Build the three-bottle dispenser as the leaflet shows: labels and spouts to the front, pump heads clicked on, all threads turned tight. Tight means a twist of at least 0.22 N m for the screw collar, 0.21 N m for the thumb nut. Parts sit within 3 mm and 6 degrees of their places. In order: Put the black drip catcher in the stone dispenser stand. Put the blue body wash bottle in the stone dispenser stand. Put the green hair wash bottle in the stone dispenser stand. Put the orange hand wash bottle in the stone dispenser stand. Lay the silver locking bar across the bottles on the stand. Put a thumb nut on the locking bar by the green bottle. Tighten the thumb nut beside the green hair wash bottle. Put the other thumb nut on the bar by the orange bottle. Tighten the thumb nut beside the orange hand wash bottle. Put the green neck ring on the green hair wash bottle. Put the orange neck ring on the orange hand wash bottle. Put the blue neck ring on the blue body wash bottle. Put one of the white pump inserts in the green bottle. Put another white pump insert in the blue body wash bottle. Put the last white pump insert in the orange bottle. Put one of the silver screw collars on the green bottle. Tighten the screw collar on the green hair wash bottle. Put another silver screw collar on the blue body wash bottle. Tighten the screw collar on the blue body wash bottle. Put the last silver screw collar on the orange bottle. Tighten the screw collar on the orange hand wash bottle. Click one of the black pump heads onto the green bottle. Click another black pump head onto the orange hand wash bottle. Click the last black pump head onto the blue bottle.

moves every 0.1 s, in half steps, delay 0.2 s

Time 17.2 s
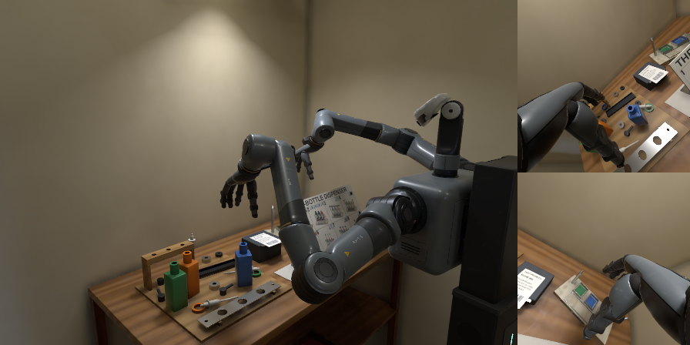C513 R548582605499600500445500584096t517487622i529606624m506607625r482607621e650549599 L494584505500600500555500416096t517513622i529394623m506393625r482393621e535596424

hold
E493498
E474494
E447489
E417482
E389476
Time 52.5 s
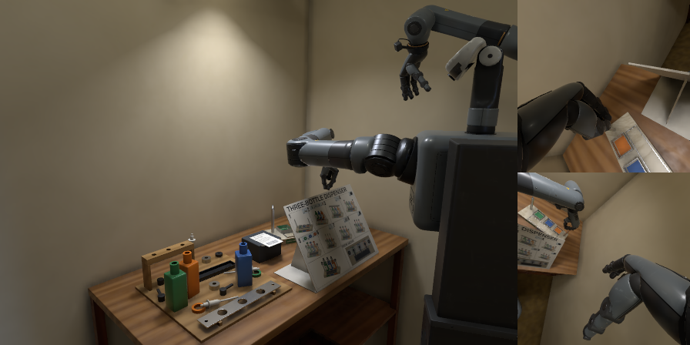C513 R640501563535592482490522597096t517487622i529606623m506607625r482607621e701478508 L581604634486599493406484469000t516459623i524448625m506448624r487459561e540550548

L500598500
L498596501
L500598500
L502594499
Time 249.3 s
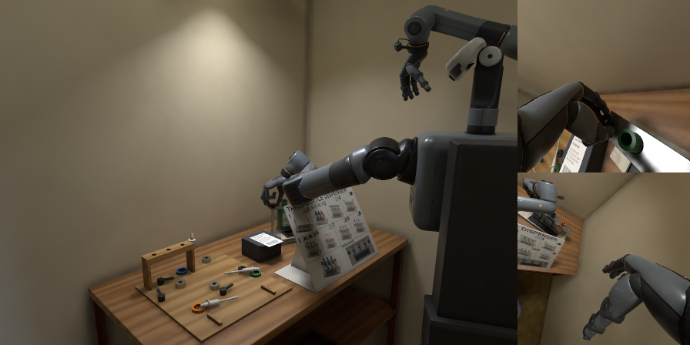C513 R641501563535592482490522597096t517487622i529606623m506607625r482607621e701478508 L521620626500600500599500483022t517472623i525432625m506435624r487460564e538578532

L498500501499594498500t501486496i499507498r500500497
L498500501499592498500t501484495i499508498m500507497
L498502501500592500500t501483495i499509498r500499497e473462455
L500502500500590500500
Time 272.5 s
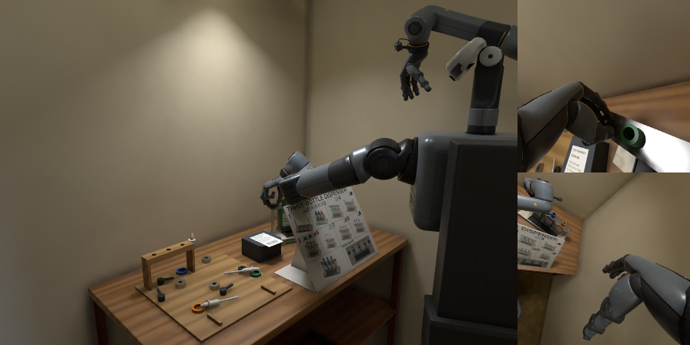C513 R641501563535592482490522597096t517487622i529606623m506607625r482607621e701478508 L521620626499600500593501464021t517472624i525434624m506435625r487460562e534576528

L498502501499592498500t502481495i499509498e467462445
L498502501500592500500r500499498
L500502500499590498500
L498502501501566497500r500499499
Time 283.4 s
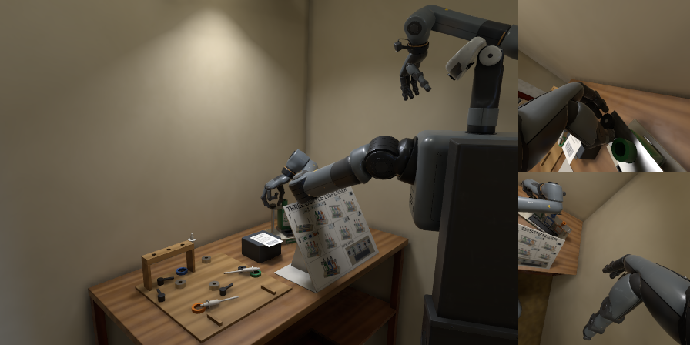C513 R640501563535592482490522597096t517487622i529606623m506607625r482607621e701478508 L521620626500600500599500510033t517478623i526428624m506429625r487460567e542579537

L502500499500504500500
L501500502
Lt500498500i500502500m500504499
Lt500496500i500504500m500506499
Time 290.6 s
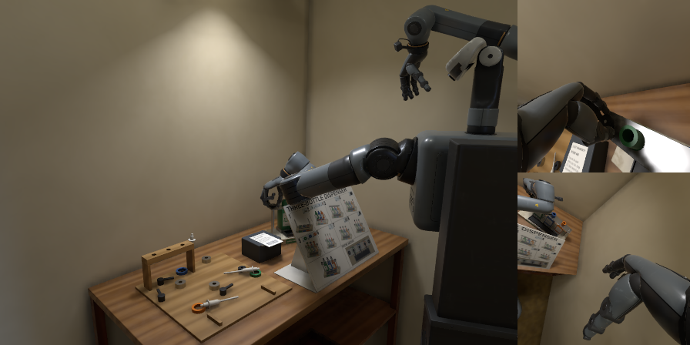C513 R640501563535592482490522597096t517487622i529606623m506607625r482607621e701478508 L521620626499600500597501477024t517474624i525433625m506434625r487460567e535576529

Lt503472491i499514496m500511495
L500500500500518500500r500500497
L500500500500552500500r500500497
L500500500500558500500t503473490i499514495m500512495r500500497
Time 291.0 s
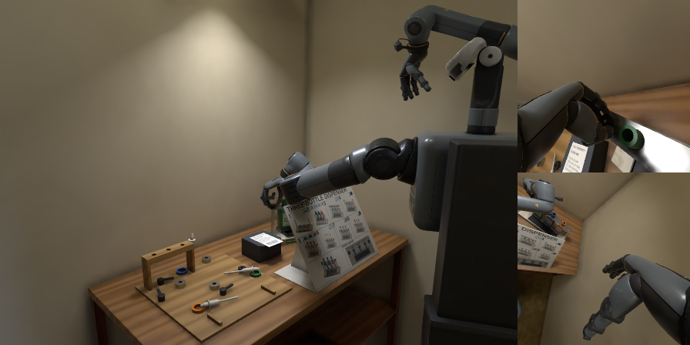C513 R640501563535592482490522597096t517487622i529606623m506607625r482607621e701478508 L521621626499600500597501476020t516471623i525434625m506436624r487460564e535576529

L498500501502534499500t501470488i499517494m500513494r500500497
Lt499467485i498519493m500514493r500500497
L500500504t498465484i498520493
Lr500499498
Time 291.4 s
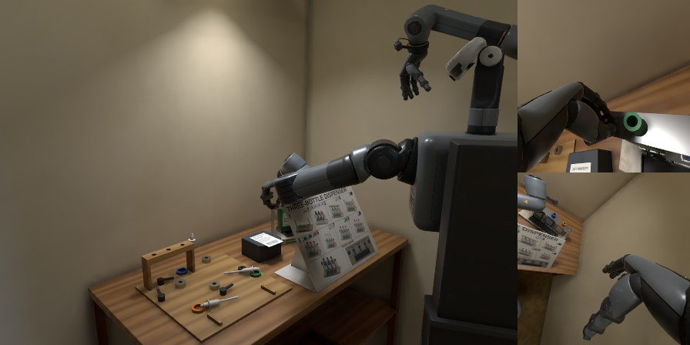C513 R640501562535592483490522597096t517487622i529606623m506607625r482607621e701478508 L521620625500600500585500448019t522471623i525434625m506437624r487460560e530574522

L500500504500510500500t497466485
L500500504500528500500
L500500504500530500500r500499499
L499500503500518500500
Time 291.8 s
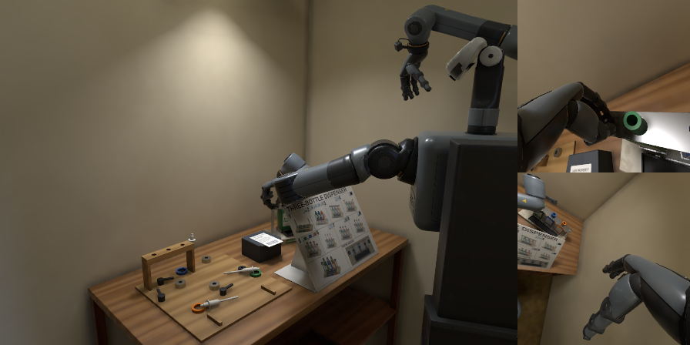C513 R640501563535592482490522597096t517487622i529606623m506607625r482607621e701478508 L521620625500600500583500444019t522470623i525434625m506437624r487459558e530574521

Lt495466484m500515493r500499499
hold
hold
L499500503500518500500t494466485i499518494
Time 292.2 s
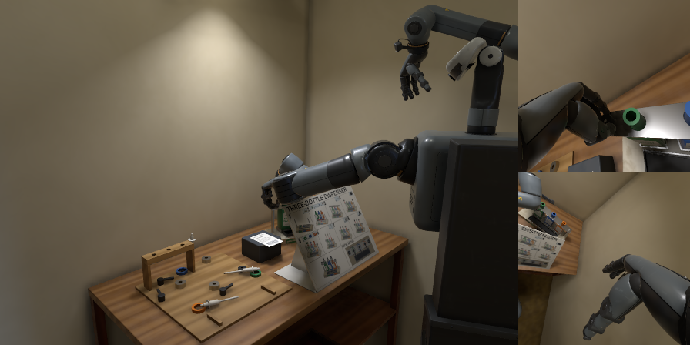C513 R641501563535592482490522597096t517487622i529606623m506607625r482607621e701478508 L521620625500600500576500436018t522470623i525435624m506437624r486458557e528573519

L499500503500534500500e486482483
L500500500500526500500
R500500500
Lt493466485
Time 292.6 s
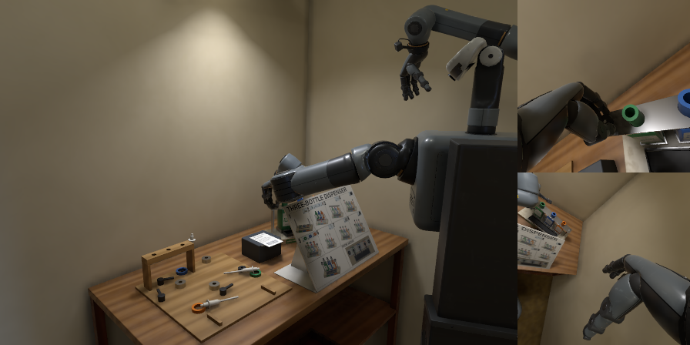C513 R641501563535592482490522597096t517487622i529606623m506607625r482607621e701478508 L522620625500600500567500426018t522470623i525435624m506436624r486457557e527571517

hold
Lt497475490i499514495m500512495
L498500501500500500500t497491498i500505499m500504499
L498500501500496500500t500501500i500499500m500499500
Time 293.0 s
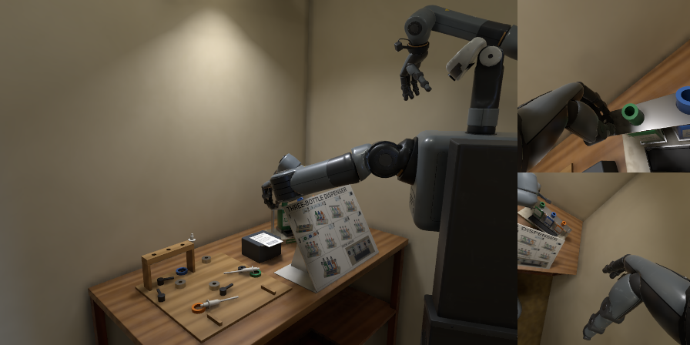C513 R641501563535592482490522597096t517487622i529606623m506607625r482607621e701478508 L522620625500600500566500425018t521470623i525435625m506436624r486457557e527570516

L500500500500494500500t499501500
L500500500500494500500t499501500i500498500m500498500
L500500500500494500500t499501500i500498500m500498500
L500500500500496500500t498506500i501494500m500494500r500501502
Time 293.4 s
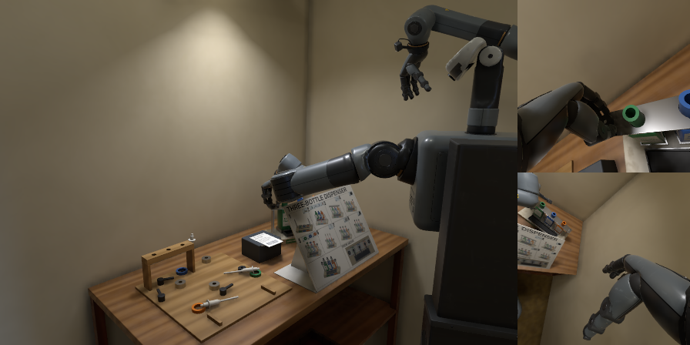C513 R641501563535592482490522597096t517487622i529606623m506607625r482607621e701478508 L521620626500600500569500428022t523473624i525433625m506435624r486457557e527571517

L499490498500498500500t496510499i501493500m500491500r500501505
L499480498t496508500m500494500r500501505
L502472499t497503500m500497500r500501506
L503468501r500501505
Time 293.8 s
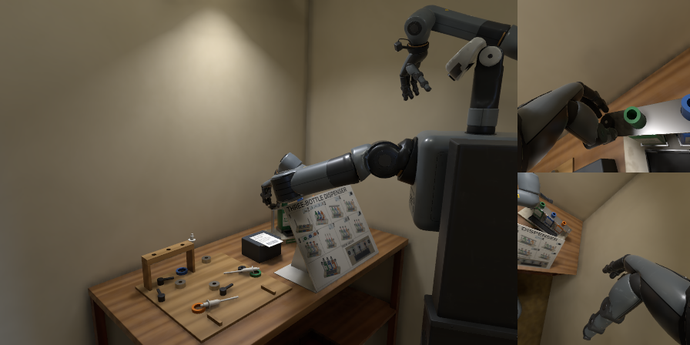C513 R640501563535592482490522597096t517487622i529606623m506607625r482607621e701478508 L521619625500600500571500430037t520480623i526427625m506427624r487458560e527571517

L500470500t499499500r500501504
L500478500
L500488500r500500501
hold
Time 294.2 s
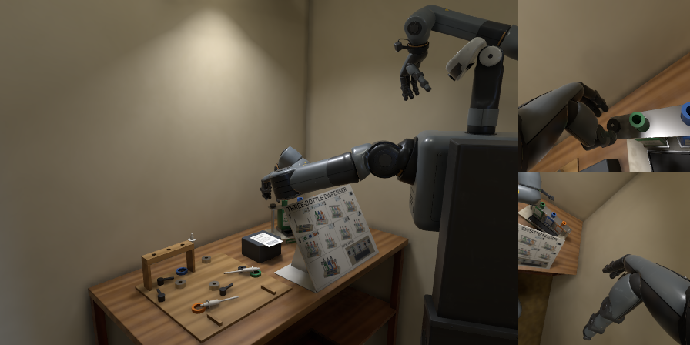C513 R641501563535592482490522597096t517487622i529606623m506607625r482607621e701478508 L521613625500600500571500430039t517481624i526426625m506426624r487460566e526569517

hold
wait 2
Le497492499
Le490468499
L500498500e484440501
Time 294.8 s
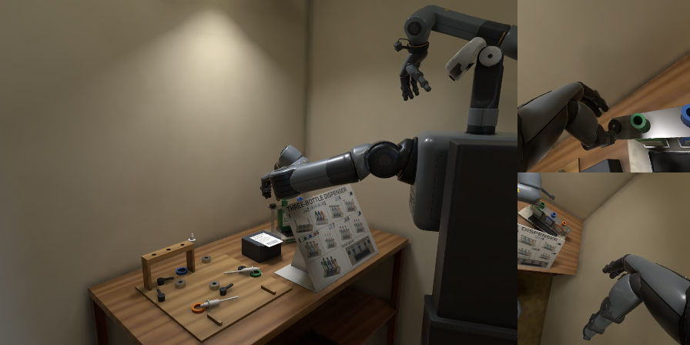C513 R640501563535592482490522597096t517487622i529606623m506607625r482607621e701478508 L521612626500600500571500430039t517481624i526426625m506426624r487460566e526568518

Le486434504
L500496500e490428507
Le494430506
Le498434508
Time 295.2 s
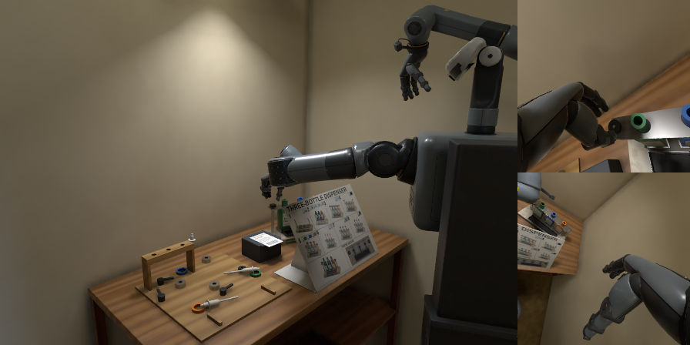C513 R640501563535592482490522597096t517487622i529606623m506607625r482607621e701478508 L521612626500600500571500430039t517481624i526426625m506426624r487460566e524558518

L498498501e502446506
L498498501
hold
L500498500501500502500
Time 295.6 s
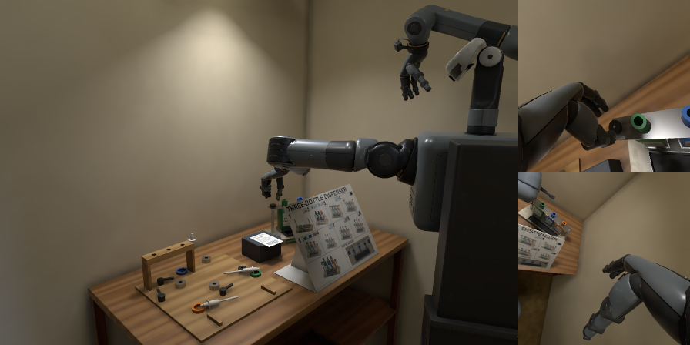C513 R640501563535592482490522597096t517487622i529606623m506607625r482607621e701479508 L521612626500600500571500430039t517481624i526426625m506426624r487460566e523544520

hold
hold
L497476492500516500500t500502500i500498500m500498500e496468483
L496456483499530498500e488474460
